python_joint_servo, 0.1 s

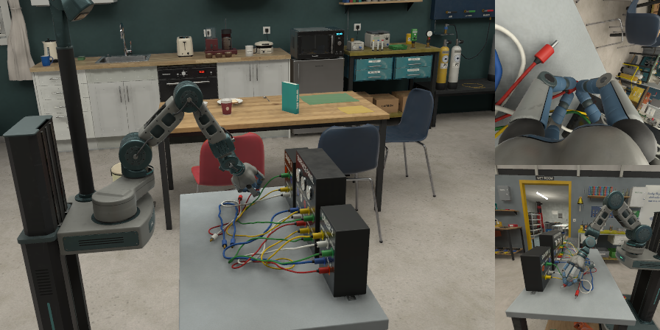R joints -66 61 40 120 -30 -12 4, 566 352 62, 45 52 -72, 87 -10 47, 5, tips 0 -16 156, 10 0 153, 0 8 153, -24 0 159. Torso joints 587. Base. Camera 347 -1524 862, 9 93 -35, 99 -11 -3
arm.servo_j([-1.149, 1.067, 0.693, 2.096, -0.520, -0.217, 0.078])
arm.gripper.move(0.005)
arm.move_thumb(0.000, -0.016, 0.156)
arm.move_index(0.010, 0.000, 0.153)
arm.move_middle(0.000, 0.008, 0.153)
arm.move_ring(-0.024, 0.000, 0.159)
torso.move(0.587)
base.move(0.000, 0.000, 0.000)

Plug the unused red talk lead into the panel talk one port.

arm.servo_j([-1.161, 1.093, 0.493, 2.175, -0.471, -0.108, 0.195])
arm.gripper.move(0.000)
arm.move_thumb(0.000, 0.001, 0.147)
arm.move_index(-0.009, 0.000, 0.141)
arm.move_middle(0.000, -0.009, 0.142)
arm.move_ring(0.012, 0.000, 0.139)
base.move(0.000, 0.000, -0.001)
